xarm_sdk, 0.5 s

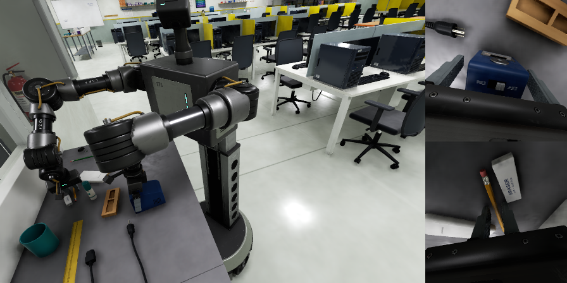R 523 -335 15, -11 -37 -92, 96 -27 0, 21. L 382 -23 55, 16 -8 -98, -43 -90 0, 110. Base. Camera 571 580 673, -61 -55 -57, -64 77 -6
right.set_servo_cartesian([522.7, -334.6, 14.9, -179.9, 22.9, 74.5])
right.set_gripper_position(162)
left.set_servo_cartesian([382.0, -23.4, 55.4, 179.9, -10.1, -25.3])
left.set_gripper_position(850)
base.move(0.0, 0.0, 0.0)

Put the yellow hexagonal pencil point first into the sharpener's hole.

right.set_servo_cartesian([522.0, -334.2, 13.7, -179.9, 22.8, 74.5])
right.set_gripper_position(0)
left.set_servo_cartesian([381.5, -22.9, 54.0, 180.0, -10.1, -25.3])
